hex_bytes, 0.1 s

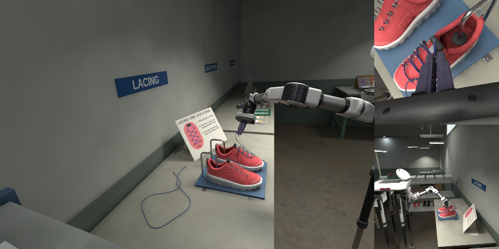R 280 430 1061, -48 77 -42, -65 0 76, 4. Base. Camera 639, -3 32 95, 100 9 0

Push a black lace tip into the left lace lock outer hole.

81980D85D800800800FFF800800800
